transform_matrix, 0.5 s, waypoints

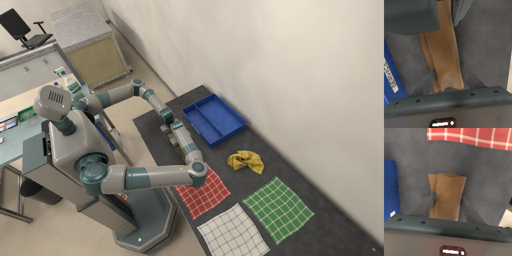R 520 -55 15, 0 0 -100, -100 0 0, 78. L 512 77 15, 0 0 -100, -100 0 0, 79. Base. Camera 322 -797 1150, 23 60 -77, 85 -50 -13
right matrix: -0.002 -1.000 -0.001 0.520 -1.000 0.002 0.003 -0.055 -0.003 0.001 -1.000 0.015; gripper: 0.078
left matrix: -0.004 -1.000 -0.002 0.512 -1.000 0.004 -0.001 0.077 0.001 0.002 -1.000 0.015; gripper: 0.079
base: 0.000 0.000 0.000

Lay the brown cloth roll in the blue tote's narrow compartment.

right matrix: -0.002 -1.000 -0.001 0.520 -1.000 0.002 0.004 -0.055 -0.004 0.001 -1.000 0.014; gripper: 0.076
left matrix: -0.004 -1.000 0.005 0.512 -1.000 0.004 0.001 0.076 -0.001 -0.005 -1.000 0.015; gripper: 0.075
